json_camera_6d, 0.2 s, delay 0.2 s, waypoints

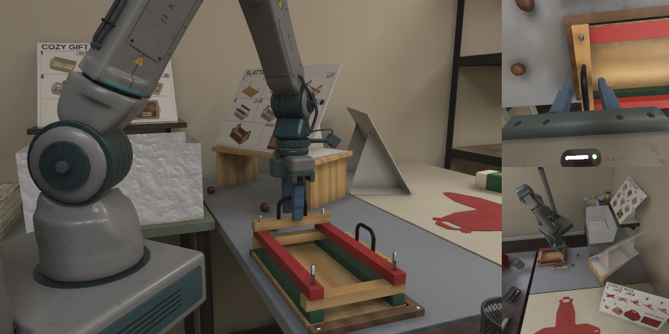R 86 91 812, 2 98 20, 30 19 -94, 40. Base. Camera 350, -2 -98 -20
{"arm": {"position": [0.086, 0.091, 0.812], "rotation": [0.955, -0.077, 0.287, 0.296, 0.187, -0.936], "gripper": 0.040}, "base": [0.000, 0.000, 0.000]}

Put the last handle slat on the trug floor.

{"arm": {"position": [0.110, 0.030, 0.800], "rotation": [0.997, -0.037, 0.071, 0.077, 0.200, -0.977], "gripper": 0.040}, "base": [0.000, 0.000, 0.000]}
